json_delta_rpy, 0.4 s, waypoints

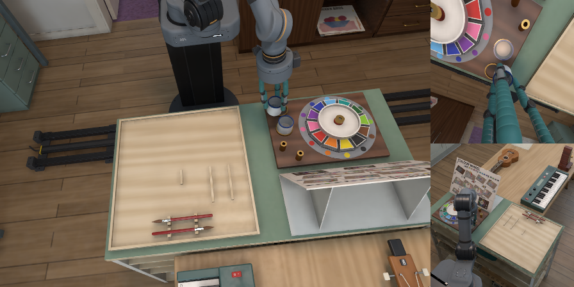R 479 265 96, 4 12 -99, 92 -38 0, 49. Base. Camera 1062 65 880, -50 -1 -87, 9 99 -7

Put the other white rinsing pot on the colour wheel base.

{"arm": {"position": {"x": -18.7, "y": 26.7, "z": -14.8}, "rotation": {"roll": 0.4, "pitch": 0.0, "yaw": 4.3}, "grip": 0.31}, "base": {"forward": 0.0, "left": -0.1, "turn_left": 0.0}}
